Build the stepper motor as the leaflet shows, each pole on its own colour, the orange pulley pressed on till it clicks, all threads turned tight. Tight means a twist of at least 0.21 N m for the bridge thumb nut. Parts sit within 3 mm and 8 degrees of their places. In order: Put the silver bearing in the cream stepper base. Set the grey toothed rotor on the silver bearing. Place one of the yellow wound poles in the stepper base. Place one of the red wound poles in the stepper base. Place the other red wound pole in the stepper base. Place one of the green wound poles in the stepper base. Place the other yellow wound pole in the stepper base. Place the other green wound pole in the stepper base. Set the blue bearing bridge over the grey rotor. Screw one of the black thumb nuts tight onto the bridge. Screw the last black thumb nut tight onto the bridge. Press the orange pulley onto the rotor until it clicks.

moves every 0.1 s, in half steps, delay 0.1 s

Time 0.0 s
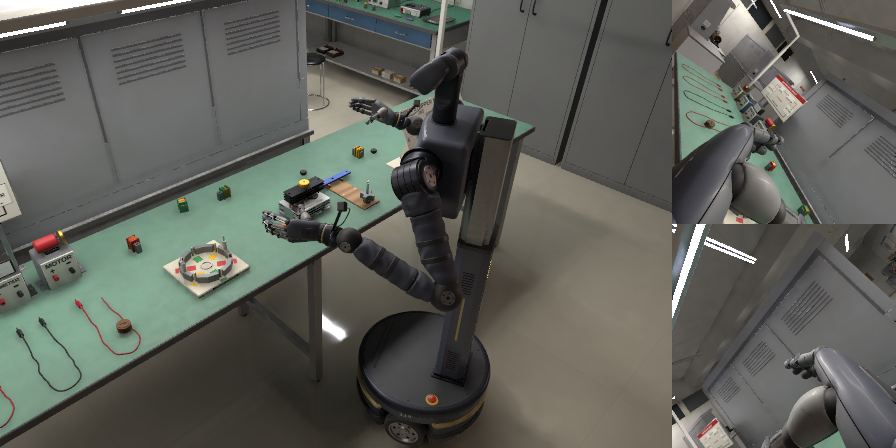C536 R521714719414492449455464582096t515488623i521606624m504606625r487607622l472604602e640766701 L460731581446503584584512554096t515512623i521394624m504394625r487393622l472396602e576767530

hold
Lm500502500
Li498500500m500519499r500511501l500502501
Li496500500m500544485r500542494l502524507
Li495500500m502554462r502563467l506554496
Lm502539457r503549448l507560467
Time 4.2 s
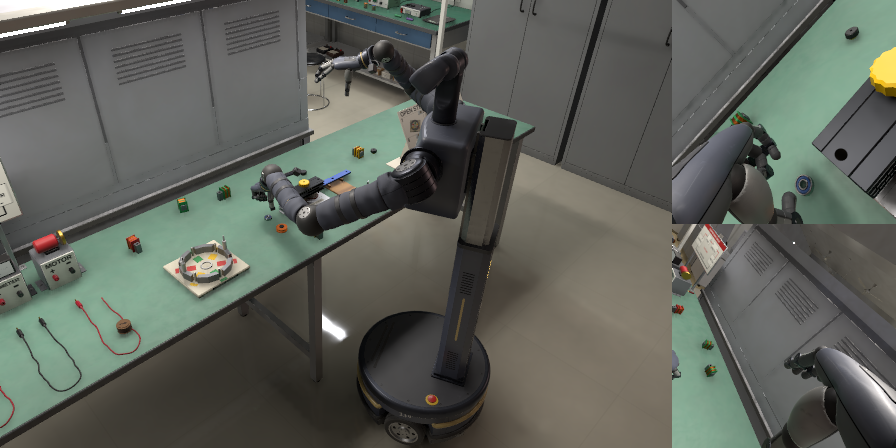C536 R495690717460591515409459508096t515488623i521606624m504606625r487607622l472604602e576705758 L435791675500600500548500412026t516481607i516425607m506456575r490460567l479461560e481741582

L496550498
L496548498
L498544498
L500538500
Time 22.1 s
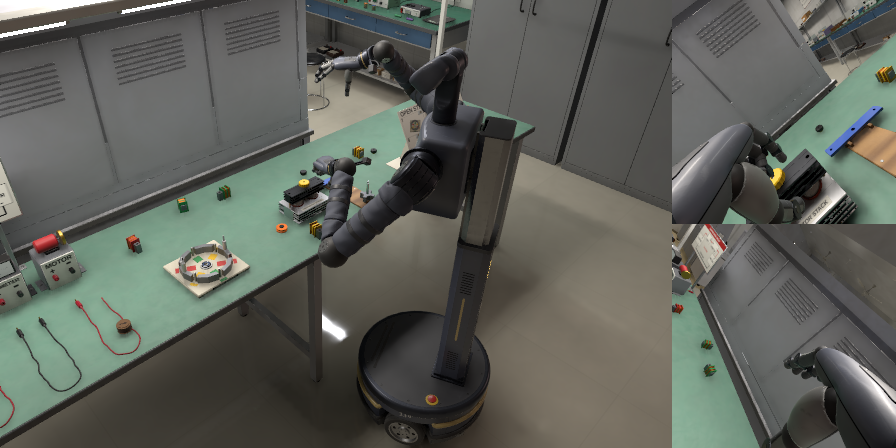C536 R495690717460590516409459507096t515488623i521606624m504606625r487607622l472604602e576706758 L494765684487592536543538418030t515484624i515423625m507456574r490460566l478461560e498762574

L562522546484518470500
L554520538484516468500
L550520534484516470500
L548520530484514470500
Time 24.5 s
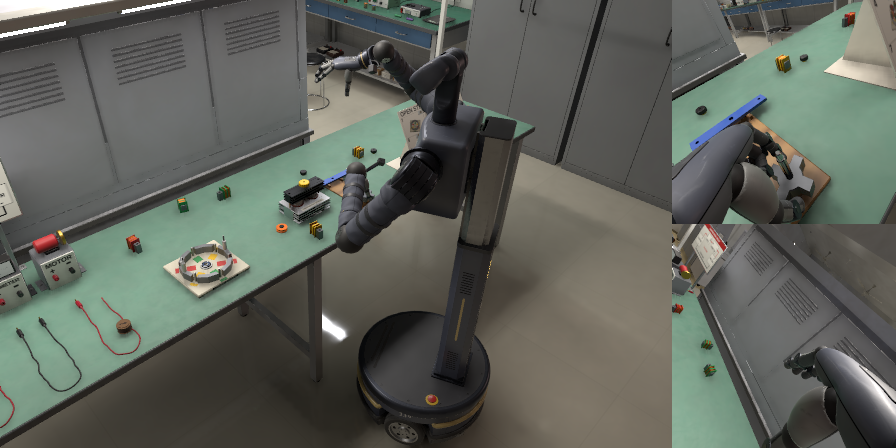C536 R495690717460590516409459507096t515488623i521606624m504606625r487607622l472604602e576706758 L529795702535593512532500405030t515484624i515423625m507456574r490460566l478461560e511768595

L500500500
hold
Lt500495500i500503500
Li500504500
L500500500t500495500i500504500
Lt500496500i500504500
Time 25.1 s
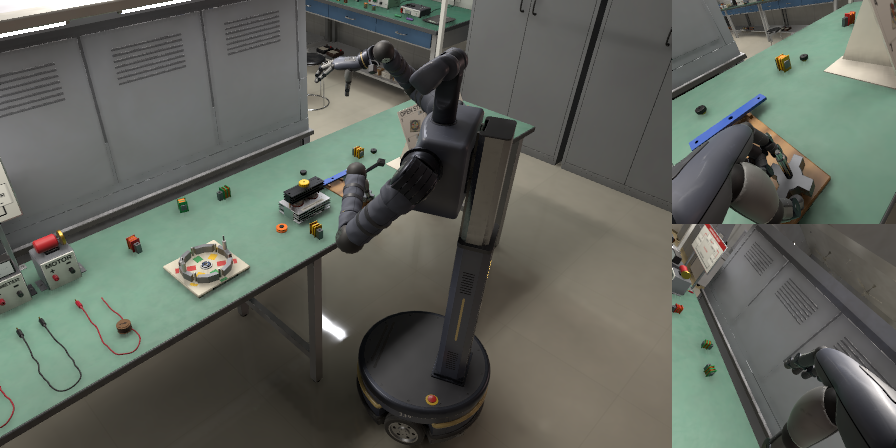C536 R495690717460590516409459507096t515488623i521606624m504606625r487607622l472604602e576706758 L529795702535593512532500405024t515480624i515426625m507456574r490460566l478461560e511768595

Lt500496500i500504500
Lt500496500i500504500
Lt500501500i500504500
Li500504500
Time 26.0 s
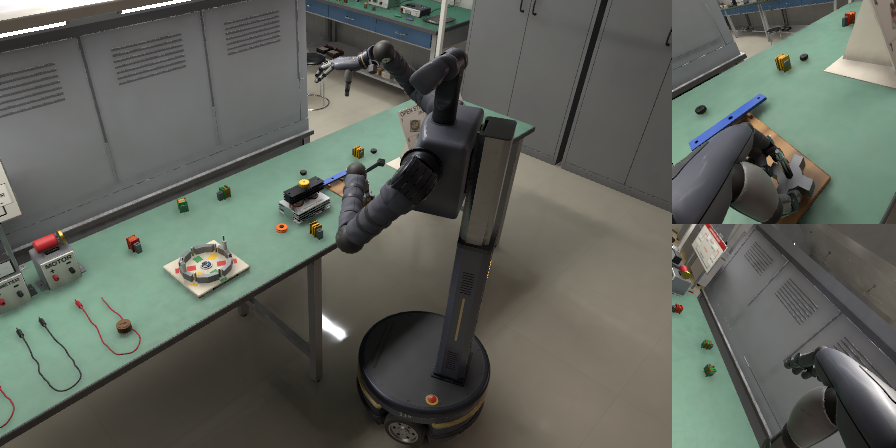C536 R495690717460590516409459507096t515488623i521606624m504606625r487607622l472604602e576706758 L529795702535593512532500405015t515475624i515433625m507456572r490460564l479461558e511768595

L500492500t502479494i503520494m500500497l501500498
L500484500m500500497r500500497l500500498
L500468500t503476493i504523492m500500497l500500498e488490506
L498458496502498502500t504472491i504527490m500500497r500499497l500500498e484488504
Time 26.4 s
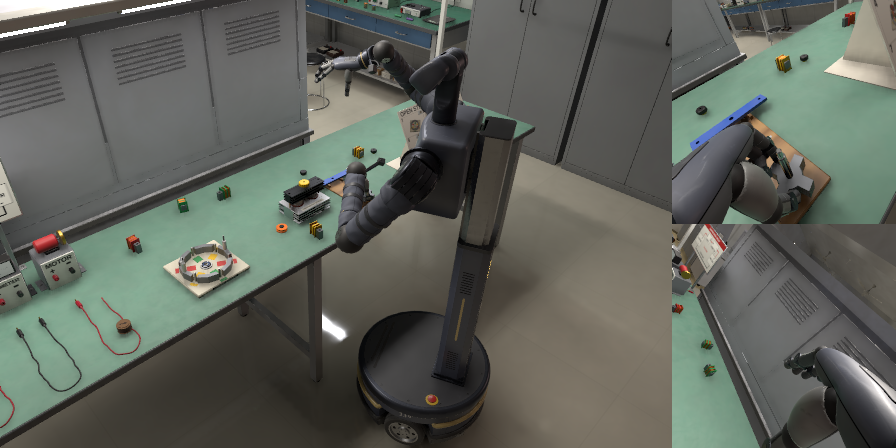C536 R495690717460590516409459507096t515488623i521606624m504606625r487607622l472604602e576706758 L529793702535593512533500405015t514475624i515433625m507456568r490460560l479460555e509767596

L484462482506494508500t505468488i505530487m500500497r500499497l500499498
L464472464510488516500t505465486i506534485m500500497l500499498
L450474452514482522500t505461483i507537482m500499498r500499498l500499498
L444474446516478524500m500499498
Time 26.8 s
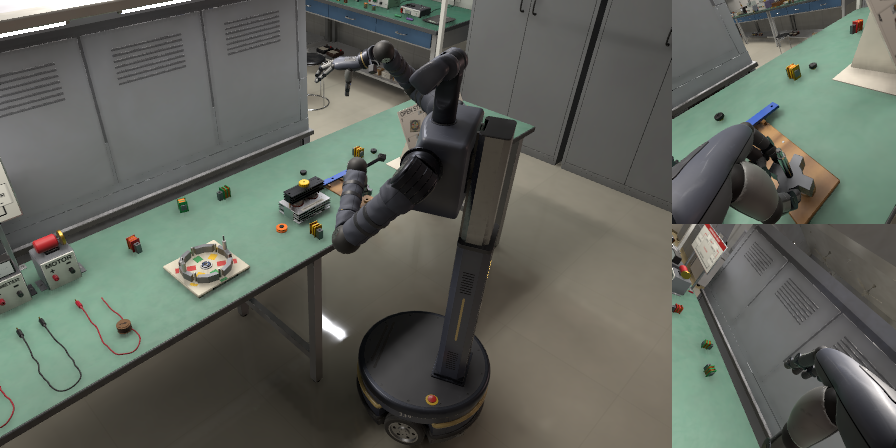C536 R495690717460590516409459507096t515488623i521606624m504606625r487607622l472604602e576706758 L523786698526595519538508408014t515474624i515433625m507456564r490459557l478459552e507768588

L440472444516478526500i507537481r500499499
L438472442516478526500r500498499
L436472442514476526500
L432472440514476526500
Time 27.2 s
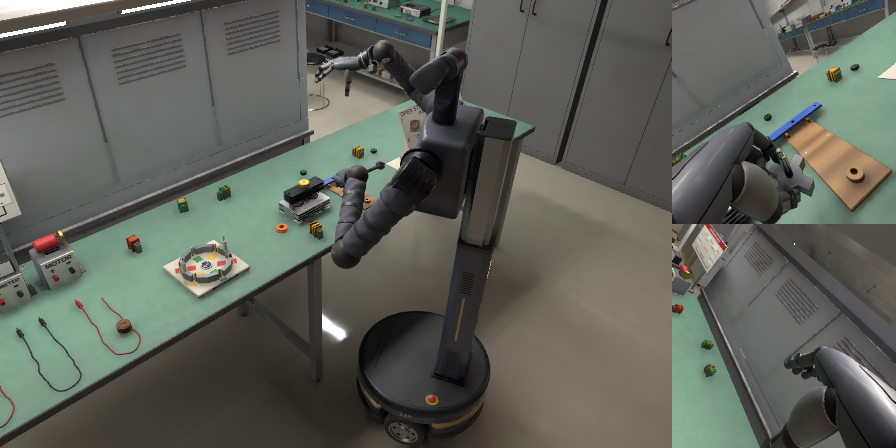C536 R495690717460590516409459507096t515488623i521606624m504606625r487607622l472604602e576706758 L509780686503594534550528418015t515474624i515433625m507455563r490457556l478459551e508770572

L428470438512476528500
L432472440510476526500e506496440
L460484464506486514500
L486494488502496504500
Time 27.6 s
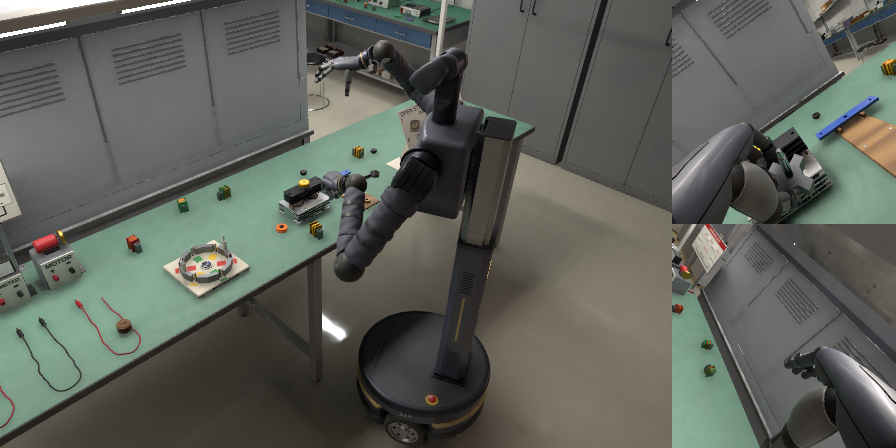C536 R495690717460590516409459507096t515488623i521606624m504606625r487607622l472604602e576706758 L493774673478589540556545431015t515474624i515433625m507455563r490457556l478459551e509769560

hold
hold
hold
hold
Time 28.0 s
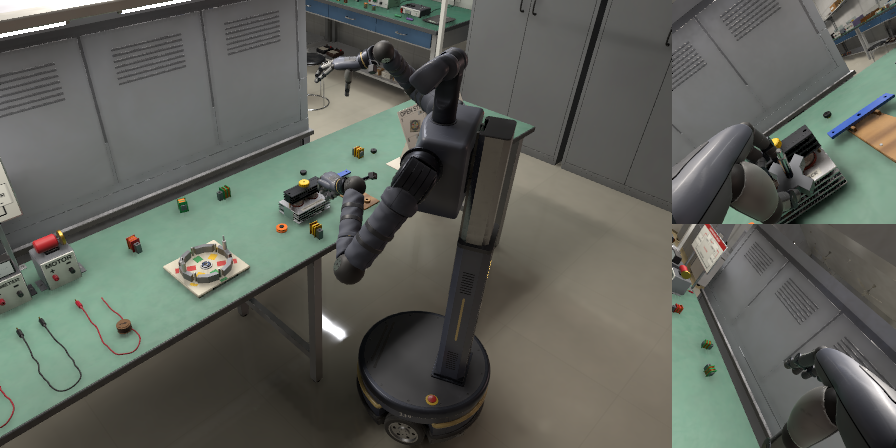C536 R495690717460590516409459507096t515488623i521606624m504606625r487607622l472604602e576706758 L492774673478589540556545431015t515474624i515433625m507455563r490457556l478459551e509769560

L466486472502488506500
L432474446502478510500
L418470434502478506500
L416470432500478504500e478472456
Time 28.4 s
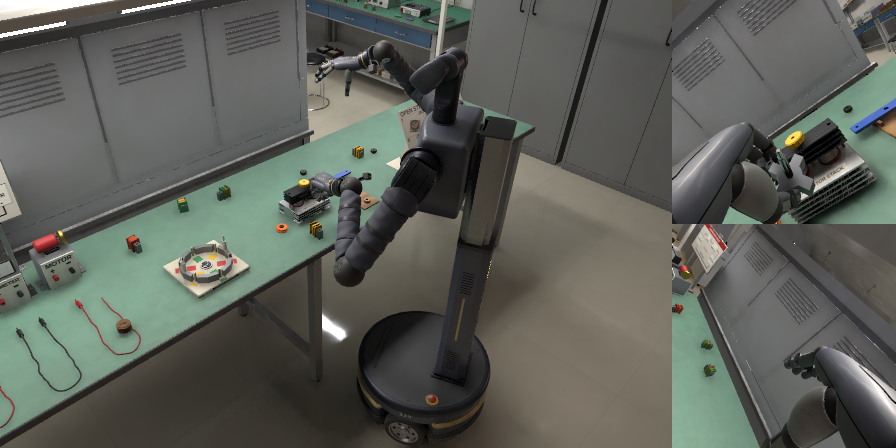C536 R495690717460590516409459507096t515488623i521606624m504606625r487607622l472604602e576706758 L480770664469587538562549439015t515474624i515433625m507455563r490457556l478459551e508767554

L416472434498476504500e478470460
L416472436498476502500e482472464
L416476436500478502500e486474464
L416476436500478502500e486474466
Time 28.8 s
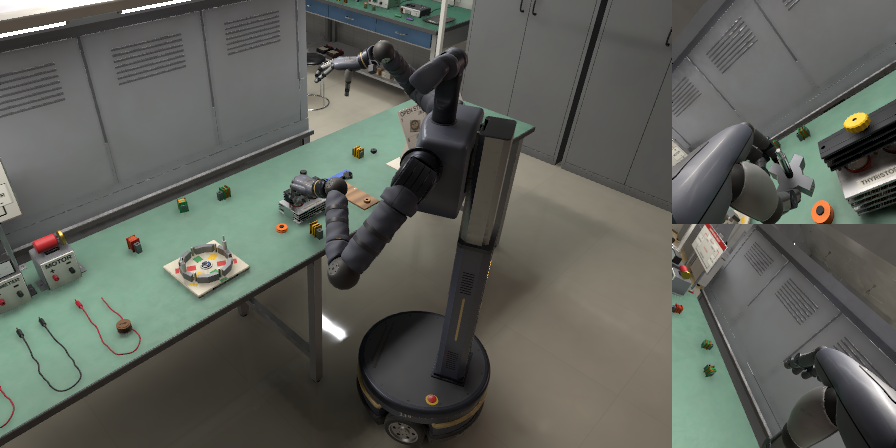C536 R495690717460590516409459507096t515488623i521606624m504606625r487607622l472604602e576705758 L463765651463587532570549449015t515474624i515433625m507455563r490457556l478459551e505762547

L416478436500478502500e488474468
L416482436500478502500e490474472
L414486434500478504500e492478474
L414486436500478504500e492478478
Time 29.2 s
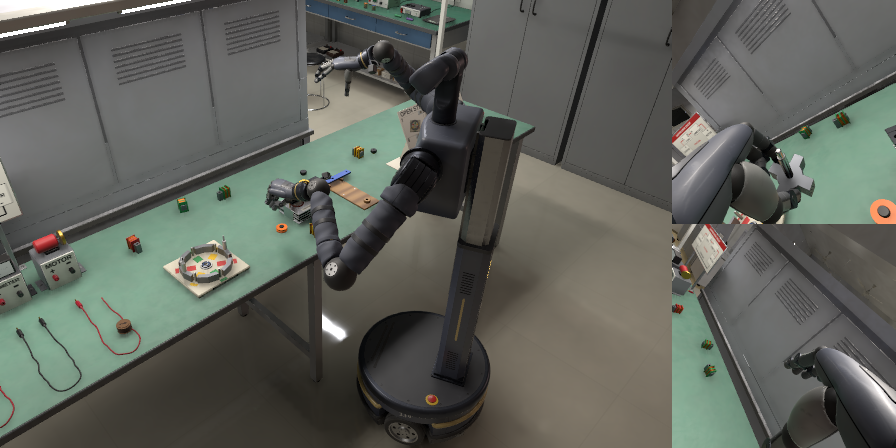C536 R495690717460590516409459507096t515488623i521606624m504606625r487607622l472604602e576706758 L441761635456586525578551463015t515474624i515434625m507455563r490457556l478459551e502755538

L414490436502478500500e490478482
L412494434504478494500e488478486
L412502434506480484500e482474488
L410504436508482476500
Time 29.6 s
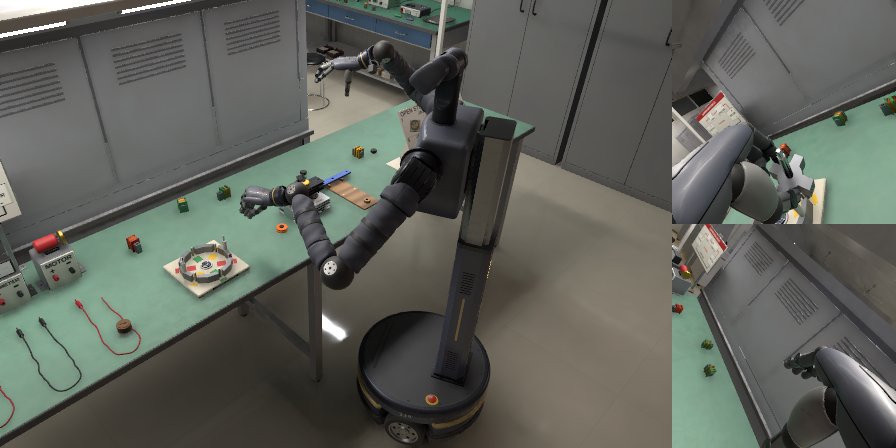C536 R495690717460590516409459507096t515488623i521606624m504606625r487607622l472604602e576706758 L422760620457588520585547477015t515474624i515433625m507455563r490457556l478459551e499750535

L410512436510484472500
L414522438512486470500
L422532444514486468500
L428540450516486470500
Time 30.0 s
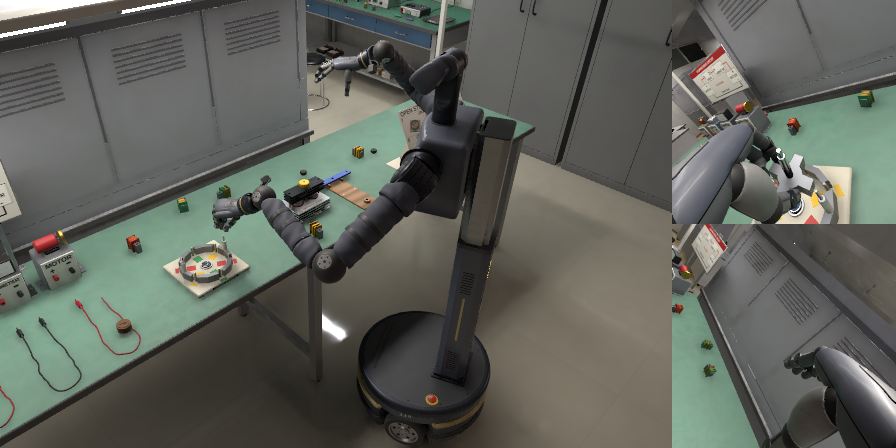C536 R495690717460590516409459507096t515488623i521606624m504606625r487607622l472604602e576706758 L403766607476594524596526491015t515474624i515433625m507455563r490457556l478459551e493745536

L438550458516488470500
L448556464516488472500
L462552474516490476500
L476546482512492482500
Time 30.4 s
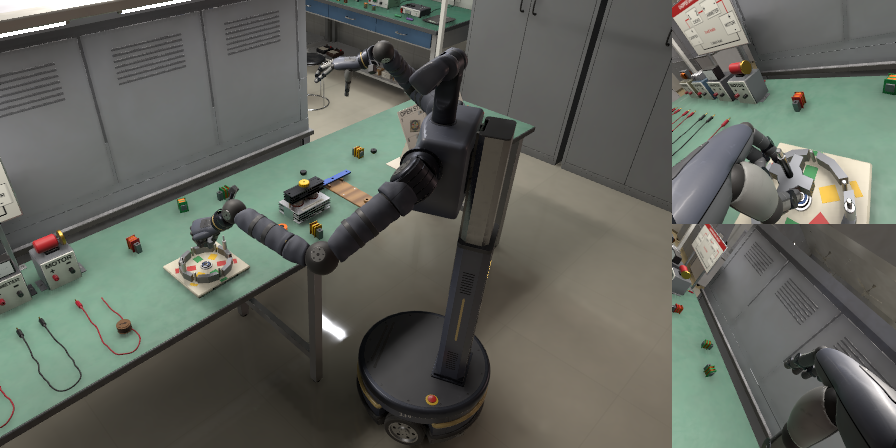C536 R495690717460590516409459507096t515488623i521606624m504606625r487607622l472604602e576706758 L392778600495593535600505501015t515474624i515433625m507455563r490457556l478459551e489743543

L488536492506496490500
L498526498
L502516500
L502510500
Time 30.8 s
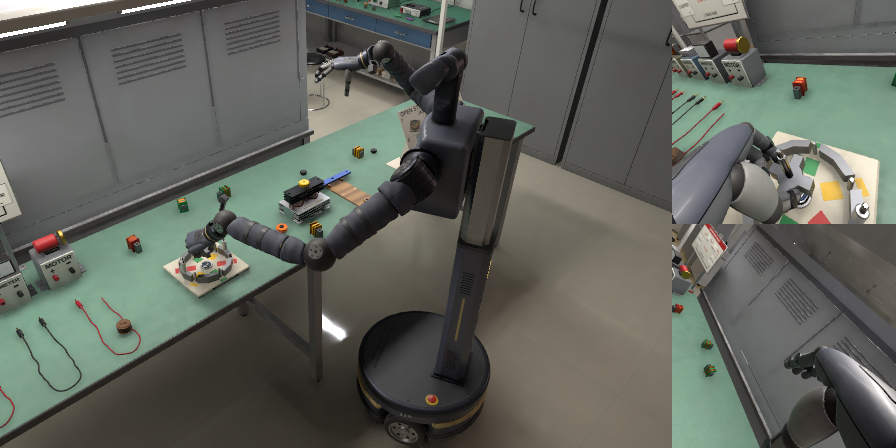C536 R495690717460590516409459507096t515488623i521606624m504606625r487607622l472604602e576706758 L390784599499593538600500503015t515474624i515433625m507455563r490457556l478459551e488744546

hold
hold
hold
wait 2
L502494498
